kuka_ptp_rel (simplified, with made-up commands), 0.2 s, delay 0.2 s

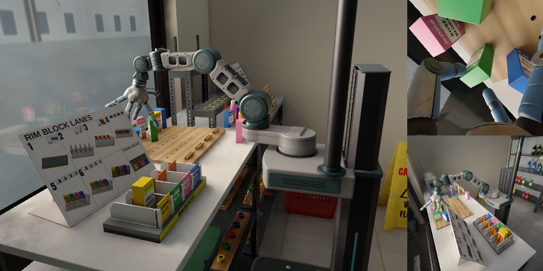R joints 9 -7 41 59 -5 61 -93, 798 -25 1023, 33 3 -94, -11 99 0, 48, tips 0 -34 157, 124 0 138, 0 34 157, -124 0 138. Torso joints 595. Base. Camera 5 1202 1395, 32 -89 -31, -94 -33 -4

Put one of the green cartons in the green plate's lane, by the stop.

PTP_REL {A1 0.11, A2 -0.12, A3 0.57, A4 1.10, A5 0.05, A6 -1.70, A7 -0.10}
GRIP(48.2)
